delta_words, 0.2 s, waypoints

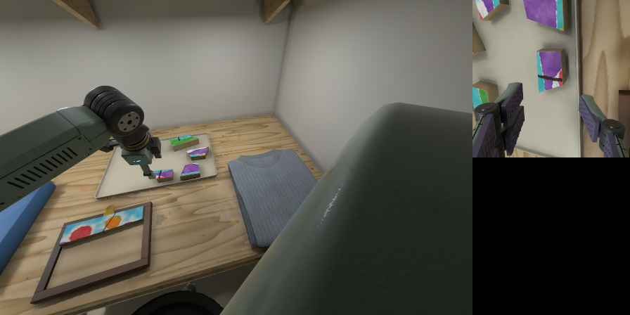R -262 379 367, -17 92 34, 13 37 -92, 58. Base. Camera 490, 0 69 73, 100 0 0

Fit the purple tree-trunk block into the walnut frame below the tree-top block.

R left 1 down 16 away 16 tipnear 8 tipright 4 close 5 B500500500
